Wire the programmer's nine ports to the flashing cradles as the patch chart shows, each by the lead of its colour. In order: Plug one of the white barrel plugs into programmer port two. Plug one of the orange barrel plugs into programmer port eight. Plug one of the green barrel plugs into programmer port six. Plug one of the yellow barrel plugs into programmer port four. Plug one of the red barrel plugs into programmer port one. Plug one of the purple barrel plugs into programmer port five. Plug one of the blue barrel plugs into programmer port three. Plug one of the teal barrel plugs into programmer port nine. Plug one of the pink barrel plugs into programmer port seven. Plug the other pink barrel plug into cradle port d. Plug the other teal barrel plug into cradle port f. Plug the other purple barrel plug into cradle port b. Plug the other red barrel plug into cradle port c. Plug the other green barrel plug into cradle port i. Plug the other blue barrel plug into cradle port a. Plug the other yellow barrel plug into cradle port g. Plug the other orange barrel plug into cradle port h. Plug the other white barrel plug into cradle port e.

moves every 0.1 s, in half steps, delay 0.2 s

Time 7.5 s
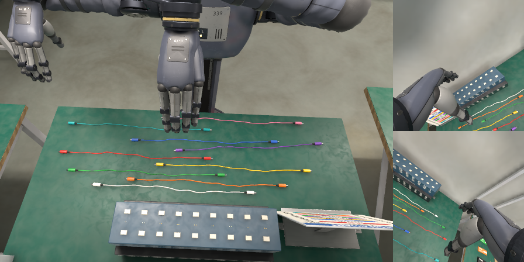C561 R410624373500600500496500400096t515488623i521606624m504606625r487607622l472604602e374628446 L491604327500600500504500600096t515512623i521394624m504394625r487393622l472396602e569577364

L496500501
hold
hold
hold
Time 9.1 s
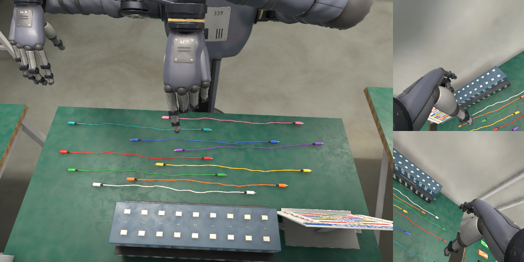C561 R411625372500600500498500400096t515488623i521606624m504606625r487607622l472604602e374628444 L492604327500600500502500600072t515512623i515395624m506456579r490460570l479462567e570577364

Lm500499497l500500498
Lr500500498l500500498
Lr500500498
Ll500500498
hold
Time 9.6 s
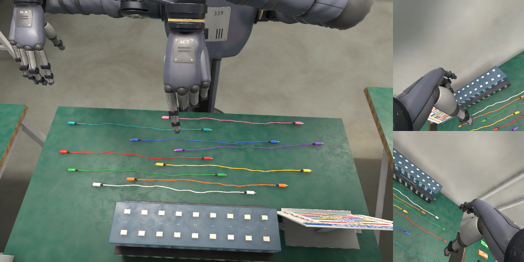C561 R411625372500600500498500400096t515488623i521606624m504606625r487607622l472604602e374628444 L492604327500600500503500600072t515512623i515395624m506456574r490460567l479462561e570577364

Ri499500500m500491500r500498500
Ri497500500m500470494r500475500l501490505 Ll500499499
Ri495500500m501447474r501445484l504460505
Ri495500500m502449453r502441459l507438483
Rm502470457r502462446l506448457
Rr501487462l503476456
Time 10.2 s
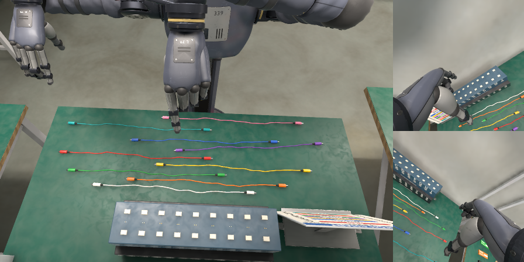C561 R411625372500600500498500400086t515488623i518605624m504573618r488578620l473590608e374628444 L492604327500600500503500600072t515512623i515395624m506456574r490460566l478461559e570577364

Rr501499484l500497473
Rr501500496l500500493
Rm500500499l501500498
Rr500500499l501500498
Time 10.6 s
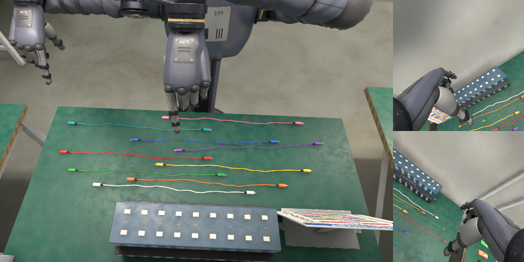C561 R411625372500600500498500400072t515488623i515605624m506544575r490540568l478538563e374628444 L492604327500600500503500600072t515512623i515395624m506456574r490460566l478461559e570577364

Rl501500498
Rl500500499
Rl500501499
hold
R499504499
R495512491500502503500
R489522483501502504500
R484532477500502506500
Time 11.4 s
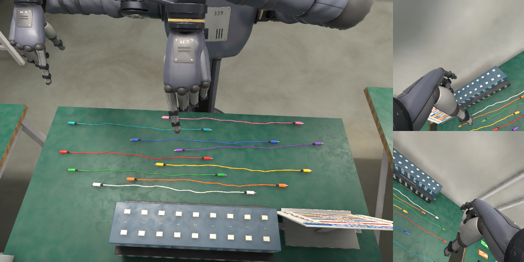C561 R411625371500600500498500400072t515488623i515605624m506544574r490540566l479539559e374629444 L492604327500600500503500600072t515512623i515395624m506456574r490460566l478461559e570577364

R479542471500504508500
R476554468501502513500e501516504
R475566466502502514500e501520504
R473578465501500516500e504522507
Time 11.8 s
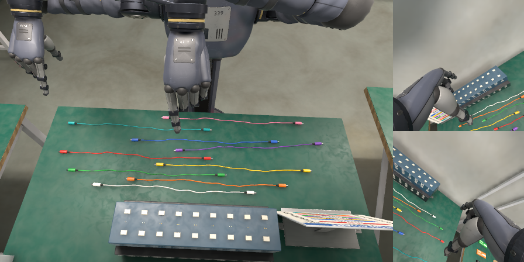C561 R407632367496600501495500400072t515488623i515605624m506544574r490540566l479539559e374630445 L492604327500600500503500600072t515512623i515395624m506456574r490460566l478461559e570577364

R472588466501498518500e505522509
R471594472502494523500e505524512
R477602478503490524500e505526514
R482606484502486526500e508528514
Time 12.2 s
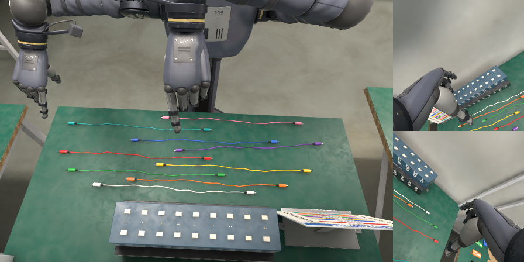C561 R401648359484599502496501400072t515488623i515605624m506544574r490540566l479539559e375634446 L492604327500600500503500600072t515512623i515395624m506456574r490460566l478461559e570577364

R491610490502482526500e508528517
R497610494500478527500e509530519
R499604496495476527500e513534526
R502594496489472526500e517536530
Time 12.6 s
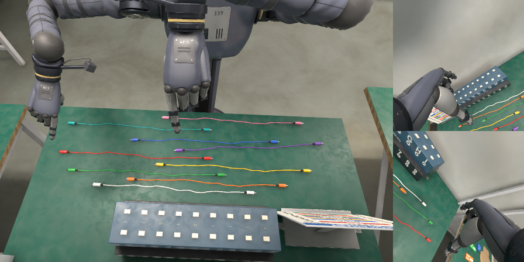C561 R396670355466594502505504400072t515488623i515605624m506544574r490540566l479539559e376639449 L492604327500600500502500600072t515512623i515395624m506456574r490460566l478461559e570577364

R510586496488470525500e517534530
R521578502489468524500e517532530
R531570507489466521500
R539564510491466517500
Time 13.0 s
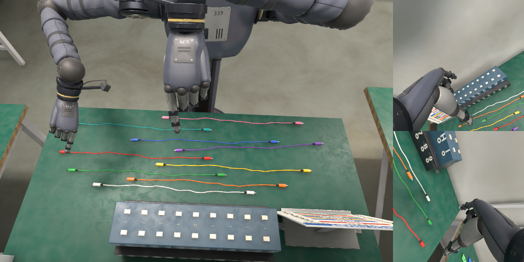C561 R396691354449585489524501403072t515488623i515605624m506544574r490540566l479539559e379646454 L492604327500600500503500600072t515512623i515395624m506456574r490460566l478461559e570577364

R543554512492468515500
R543546515492470512500
R540536514494474508500
R533528513497480506500e508508509
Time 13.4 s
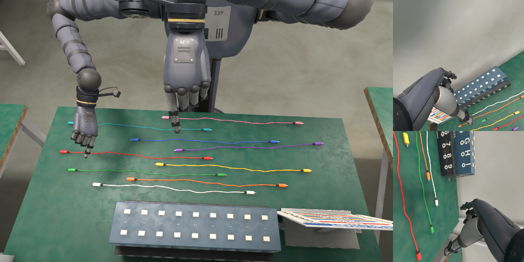C561 R403704355443577470546500411072t515488623i515605624m506544574r490540566l479539559e382651460 L492604327500600500503500600072t515512623i515395624m506456574r490460566l478461559e570577364

R527518508498486504500e503504506
R515510505499492501500e503502503
Re501500501
R500502500
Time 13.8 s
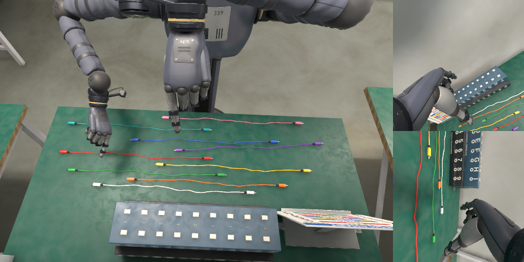C561 R411710357444572459560500420072t515488623i515605624m506544574r490540566l479539559e384654463 L492604327500600500502500600072t515512623i515395624m506456574r490460566l478461559e570577364

hold
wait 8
L501502499
L500506497501502501500
L500510494503504503500
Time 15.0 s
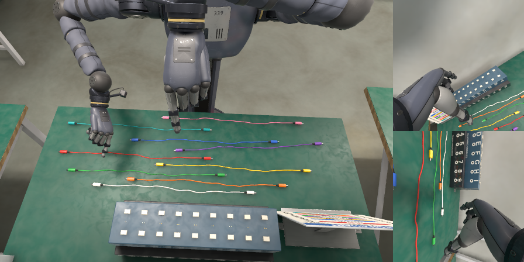C561 R411711357445572458561500420072t515488623i515605624m506544574r490540566l479539559e384654463 L492604327500600500503500600072t515512623i515395624m506456574r490460566l478461559e570577364

L502514493503504503500e508520488
L502520490504506504500e509528483
L502526487505506506500e512534481
L503530486505508506500e514540479
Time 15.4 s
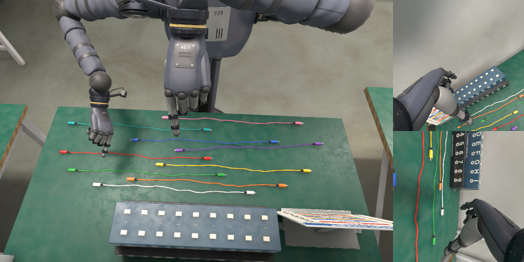C561 R411711357445572458561500420072t515488623i515605624m506544574r490540566l479539559e384654463 L492606326498600501505499600072t515512623i515395624m506456574r490460566l478461559e571579363

L503534486507510507500e518546478
L505540482507510510500e521552478
L507544480507510510500e524558478
L509548481508510512500e524566478
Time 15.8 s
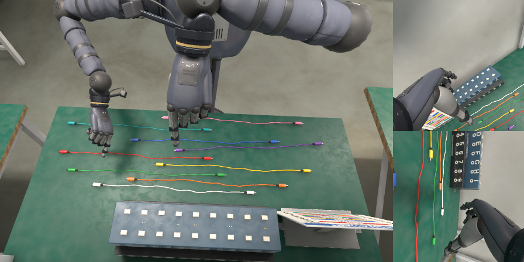C561 R411711357445572458561500420072t515488623i515605624m506544574r490540566l479539559e384654463 L492612323494600506511495599072t515512623i515395624m506456574r490460566l478461559e574588359

L511552479508510512500e529572481
L514556477507508513500e529578484
L518560478505508514500e529586487
L521566478506508516500e534594493
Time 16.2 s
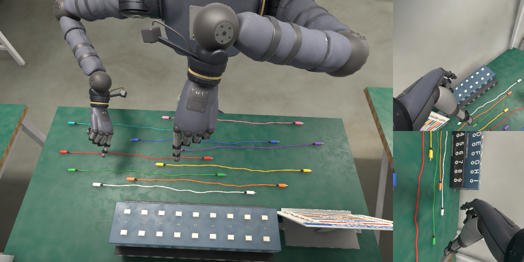C561 R411711357445572458561500420072t515488623i515605624m506544574r490540566l479539559e384654463 L494623319486598512519491598072t515512623i515395624m506456574r490460566l478461559e579601354

L525570477506506516500e534592499
L531574477504504516500e535594506
L535578479502502514500e538600514
L541582479502500514500e536600521
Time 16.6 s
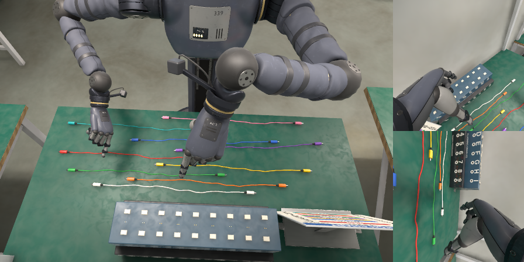C561 R411711357445572458561500420072t515488623i515605624m506544574r490540566l479539559e384654463 L498636314476596517525489596072t515512623i515395624m506456574r490460566l478461559e586620353

L546586482501500513500e540600531
L553592487500498511500e539602540
L560594488498496510500e543598550
L567596493497494506500e543592558
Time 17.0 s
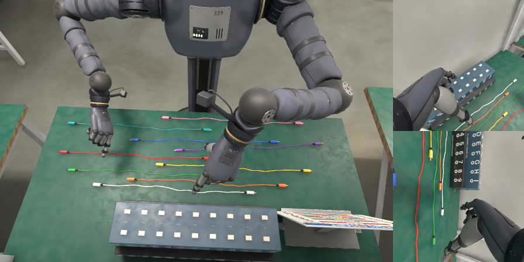C561 R411711357445572458561500420072t515488623i515605624m506544574r490540566l479539559e384654463 L506654310467592519527490596072t515512623i515395624m506456574r490460566l478461559e594642357

L572596499493492501500e542586567
L578598505490492498500e544580574
L585596509489494494500e546572580
L591590514486494488500e545562584
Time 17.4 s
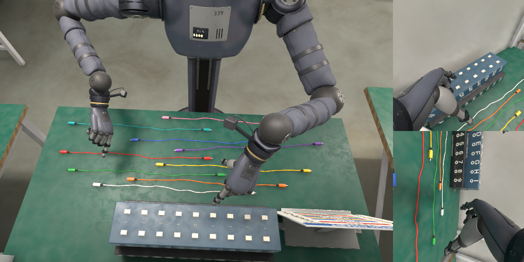C561 R411711357445572458561500420072t515488623i515605624m506544574r490540566l479539559e384654463 L520674308462591515524494597072t515512623i515395624m506456574r490460566l478461559e603662370

L595586521484494485500e544552590
L596580528482496481500e544542595
L598574535481498477500e543532594
L596566540483498472500e541522592
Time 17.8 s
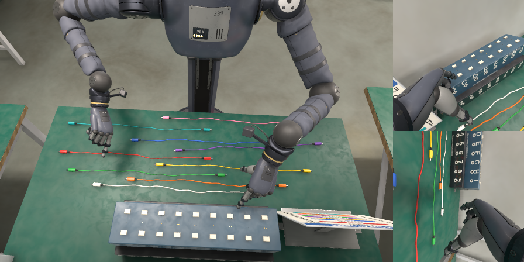C561 R411711357445572458561500420072t515488623i515605624m506544574r490540566l479539559e384654463 L539694311468595504519503598072t515512623i515395624m506456574r490460566l478461559e613676388

L594558544484500471500e539512589
L593548545486504470500e537502588
L587540548486506467500e536494584
L580530549487508465500e533488578
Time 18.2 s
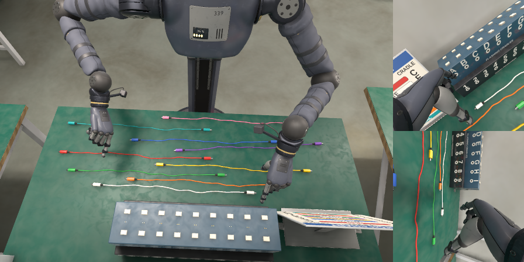C561 R411711357445572458561500420072t515488623i515605624m506544574r490540566l479539559e384654463 L561709319487599491520512597072t515512623i515394624m506456574r490460566l478461559e622681408

L574522548487510465500e531482572
L567516547487512465500e530478568
L560508545490514466500e529474561
L553502543492514467500e525470553
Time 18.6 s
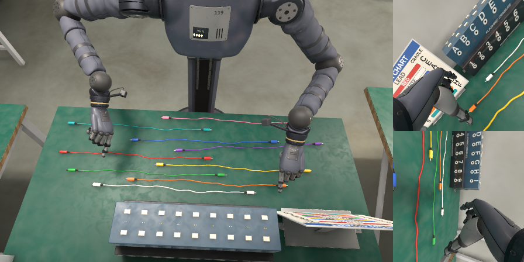C561 R411711357445572458561500420072t515488623i515605624m506544574r490540566l479539559e384654463 L580716329510598481529515595072t515512623i515394624m506456574r490460566l478461559e629678426

L545498540492516467500e522468548
L537496537491516470500e521468541
L530494532494516473500e520468533
L524492529495516474500e516470529
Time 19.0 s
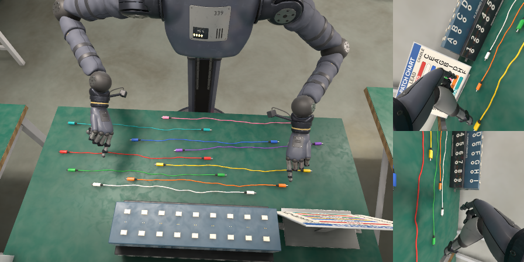C561 R411711357445572458561500420072t515488623i515605624m506544574r490540566l479539559e384654463 L592716338531591471543513589072t515512623i515394624m506456574r490460566l478461559e635672438

L519490526494516476500e513472526
L515490522494516479500e513472520
L509490519497514481500e512476516
L506490516498514483500e509478513
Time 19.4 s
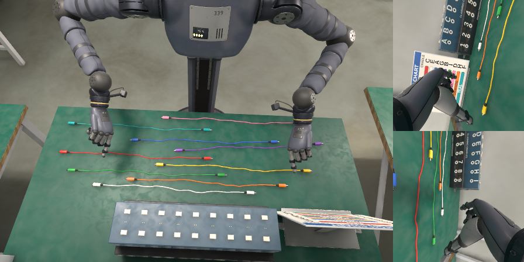C561 R411711357445572458561500420072t515488623i515605624m506544574r490540566l479539559e384654463 L598714344544582463555508583072t515512623i515394624m506456574r490460566l478461559e639665445

L504492513498512486500
L504494510498510489500
L502496509499508493500
L501496507499504496500
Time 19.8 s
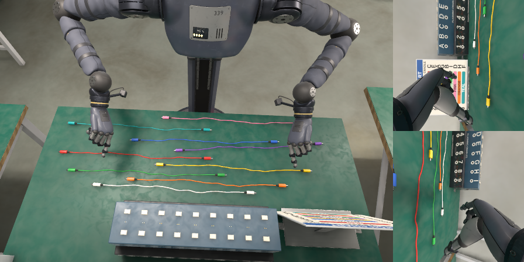C561 R411711357445572458561500420072t515488623i515605624m506544574r490540566l479539559e384654463 L600712347550575456564502576072t515512623i515394624m506456574r490460566l478461559e641660448

L500498503499502496500
hold
L500500500
hold
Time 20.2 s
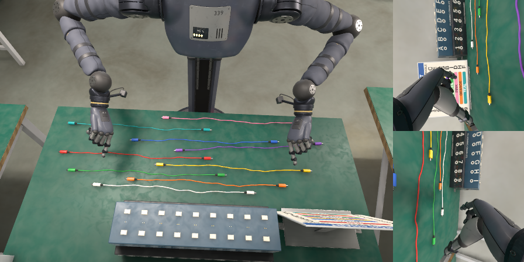C561 R411711357445572458561500420072t515488623i515605624m506544574r490540566l479539559e384654463 L600711349551572453568500574072t515512623i515394624m506456574r490460566l478461559e642658449

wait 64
Rt500506502i500488502 L485504489500494500500t500494502i500512502
Rt500512501i500483498 L468510477500488500500t500488501i500518498
Ri500484496 L453516464500480500500i500516496
Rt500511499i500488487 L442520455500474500500t500489499i500512487
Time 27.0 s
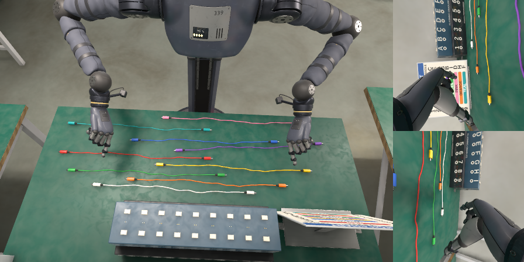C561 R411711357445572458561500420069t515489623i515603624m506544574r490540566l479539559e384654463 L599711348552572454566500575070t515511623i515397624m506456574r490460566l478461559e640660448

Rt500509495i501488485 L434520452501470501500t500491495i501511485
Rt500511488i501489488 L431520452501466501500t500489488i501511488
Rt500511484i501490495 L431520452500464500500t500488484i501510495
Rt500510487i501491499 L431520452500464500500t500490487i501509499
